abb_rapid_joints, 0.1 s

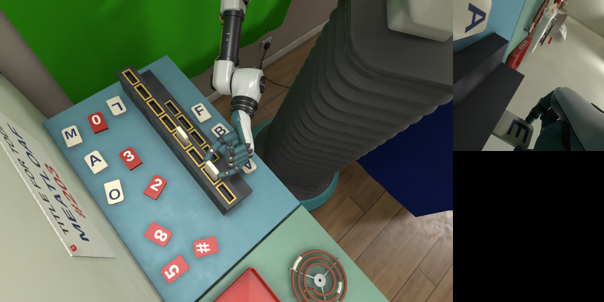R joints -34 46 98 -114 -21 75, 380 -393 131, 77 -62 -18, 62 78 -2, 22, tips 15 22 124, 15 72 125, 7 45 62, -10 43 56, -22 42 51. Torso joints 439. Base. Camera 594 -392 738, -39 3 -92, -19 98 11
MoveAbsJ [-34.0,46.2,98.3,-114.3,-20.7,74.6], vmax, fine, tool0;
g_MoveTo 21.7;
Set_thumb [15.0,21.7,124.4];
Set_index [14.8,71.7,125.3];
Set_middle [6.5,45.0,62.4];
Set_ring [-9.9,42.5,56.0];
Set_little [-21.7,41.7,50.6];
Set_torso [439.3];
Set_base [0.0,0.0,0.0];

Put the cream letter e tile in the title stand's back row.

MoveAbsJ [-33.0,45.0,96.7,-118.6,-20.3,78.1], vmax, fine, tool0;
g_MoveTo 6.5;
Set_thumb [15.3,33.5,122.3];
Set_index [16.2,60.2,123.1];
Set_middle [6.5,45.0,62.3];
Set_ring [-10.0,42.7,55.8];
Set_little [-21.4,41.8,50.6];
